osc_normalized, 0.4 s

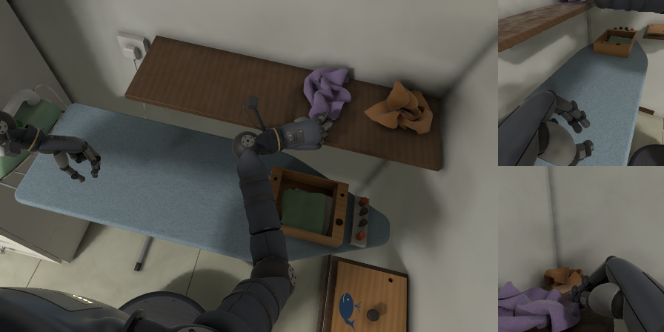R 674 -377 1136, 75 -53 -41, -20 -76 62, 0, tips 19 52 123, 27 50 126, 7 46 124, -9 41 57, -21 41 52. L 424 202 1009, -35 -36 -86, -71 70 0, 17, tips 15 -31 124, 24 -63 126, 6 -63 125, -10 -40 66, -21 -39 60. Base. Camera 120 -253 1833, 47 5 -88, 22 -97 7

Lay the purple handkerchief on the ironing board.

[-0.008, 0.035, 0.115, -0.003, 0.131, 0.193, 1.00, 0.000, 0.000, 0.000, 0.000, 0.000, 0.000, 0.000, 0.000, 0.000, -0.007, 0.015, -0.010, -0.002, 0.007, -0.006, 0.000, 0.000, 0.000, 0.000, 0.000, 0.000, 0.64, 0.000, 0.000, 0.000, 0.000, 0.000, 0.000, 0.000, 0.000, 0.000, 0.000, 0.000, 0.000, 0.000, 0.000, 0.000, 0.000, 0.000, 0.000]
